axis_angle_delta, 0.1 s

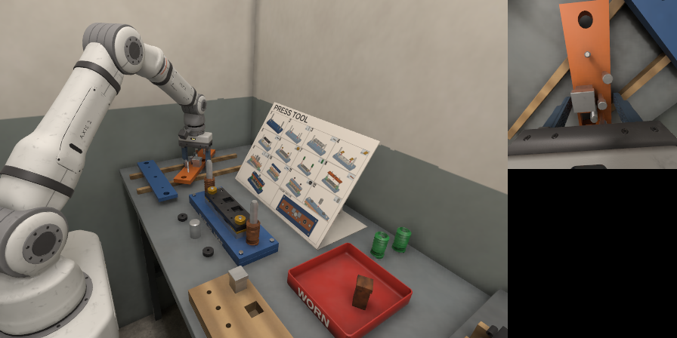R 528 398 28, 0 1 -100, -75 67 1, 73. Base. Camera 187 -529 490, 48 76 -44, 85 -52 4

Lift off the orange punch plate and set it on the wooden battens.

position: -0.2 0.0 -0.3; rotation: -0.87 0.46 0.19 0.3; gripper: 7.4
base: 0.0 0.0 0.0
